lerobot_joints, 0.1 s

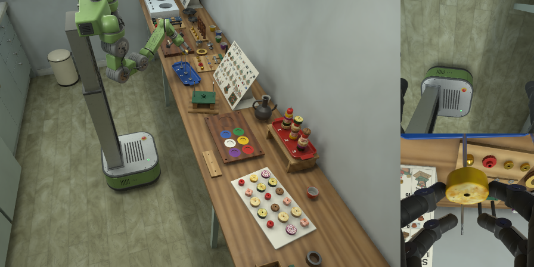R joints -40 -8 81 47 17 -108 -28, 551 105 1059, 57 9 -82, -15 99 0, 37, tips 19 -26 147, 18 27 147, -18 18 145, -18 -19 145. L joints 89 28 65 11 132 131 -131, 95 750 1008, 0 0 -100, 100 10 0, 126, tips 18 74 147, 18 -74 147, -18 -74 147, -18 74 147. Torso joints 740. Base. Camera 110 -1754 2141, 20 68 -71, 96 -28 0
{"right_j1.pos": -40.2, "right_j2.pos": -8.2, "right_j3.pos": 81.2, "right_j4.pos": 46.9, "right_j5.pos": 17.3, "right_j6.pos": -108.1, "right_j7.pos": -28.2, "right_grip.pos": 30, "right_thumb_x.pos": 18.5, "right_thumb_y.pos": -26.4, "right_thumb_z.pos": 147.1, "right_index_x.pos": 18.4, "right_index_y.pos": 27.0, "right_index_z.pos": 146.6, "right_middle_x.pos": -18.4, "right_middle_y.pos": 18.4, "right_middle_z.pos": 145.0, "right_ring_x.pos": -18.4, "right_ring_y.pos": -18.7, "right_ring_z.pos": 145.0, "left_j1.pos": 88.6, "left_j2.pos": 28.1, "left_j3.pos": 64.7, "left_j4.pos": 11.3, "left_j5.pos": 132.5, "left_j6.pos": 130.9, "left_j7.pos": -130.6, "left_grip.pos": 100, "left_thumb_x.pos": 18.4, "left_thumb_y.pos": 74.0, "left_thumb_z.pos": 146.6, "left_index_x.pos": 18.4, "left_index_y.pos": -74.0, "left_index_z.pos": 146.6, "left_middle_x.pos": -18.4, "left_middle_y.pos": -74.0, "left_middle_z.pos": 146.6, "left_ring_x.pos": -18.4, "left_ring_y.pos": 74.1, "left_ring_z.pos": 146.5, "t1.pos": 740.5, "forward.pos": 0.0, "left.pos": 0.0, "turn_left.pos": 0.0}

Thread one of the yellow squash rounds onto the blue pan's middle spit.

{"right_j1.pos": -40.2, "right_j2.pos": -9.2, "right_j3.pos": 80.7, "right_j4.pos": 47.5, "right_j5.pos": 16.7, "right_j6.pos": -107.0, "right_j7.pos": -28.5, "right_grip.pos": 18, "right_thumb_x.pos": 18.5, "right_thumb_y.pos": -20.2, "right_thumb_z.pos": 145.7, "right_index_x.pos": 18.4, "right_index_y.pos": 18.2, "right_index_z.pos": 144.7, "right_middle_x.pos": -18.4, "right_middle_y.pos": 18.1, "right_middle_z.pos": 144.9, "right_ring_x.pos": -18.4, "right_ring_y.pos": -18.4, "right_ring_z.pos": 144.9, "left_j1.pos": 88.6, "left_j2.pos": 28.0, "left_j3.pos": 64.8, "left_j4.pos": 11.3, "left_j5.pos": 132.5, "left_j6.pos": 130.9, "left_j7.pos": -130.6, "left_grip.pos": 100, "left_thumb_x.pos": 18.4, "left_thumb_y.pos": 74.0, "left_thumb_z.pos": 146.6, "left_index_x.pos": 18.4, "left_index_y.pos": -74.1, "left_index_z.pos": 146.5, "left_middle_x.pos": -18.4, "left_middle_y.pos": -74.1, "left_middle_z.pos": 146.5, "left_ring_x.pos": -18.4, "left_ring_y.pos": 74.1, "left_ring_z.pos": 146.5, "t1.pos": 740.5, "forward.pos": 0.0, "left.pos": 0.1, "turn_left.pos": 0.0}
